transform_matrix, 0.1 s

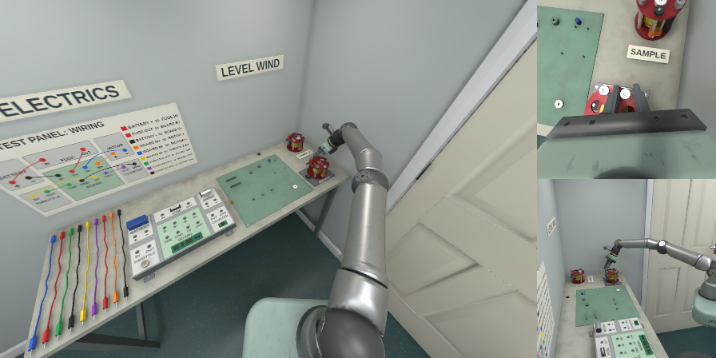R 828 -87 106, 35 41 -84, 76 -65 0, 23. Head 2 45. Camera 14 153 718, 70 3 -71, 4 -100 0
matrix: 0.548 0.759 0.352 0.828 0.638 -0.651 0.411 -0.087 0.541 -0.001 -0.841 0.106; gripper: 0.023
head: 0.039 0.792

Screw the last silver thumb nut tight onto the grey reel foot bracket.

matrix: 0.565 0.739 0.367 0.827 0.621 -0.674 0.400 -0.088 0.543 0.002 -0.840 0.105; gripper: 0.000
